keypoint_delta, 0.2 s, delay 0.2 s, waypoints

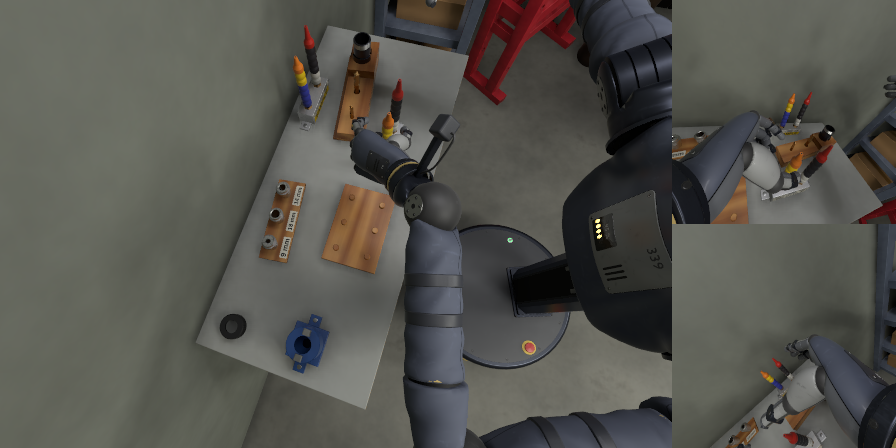R 86 420 508, -79 46 -40, -40 10 91, 96, tips 15 -12 123, 21 106 124, 4 106 125, -13 107 122, -28 104 102. L 41 554 332, 23 61 76, 95 3 -31, 37, tips 15 -11 125, 15 -82 125, 6 -44 74, -10 -41 66, -21 -39 60. Camera 763, -8 96 27, 100 8 0

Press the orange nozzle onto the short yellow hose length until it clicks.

R500500499500499501500499501 L484487448504500498495499501t500500500i500500500m500500499r500500499l501500499
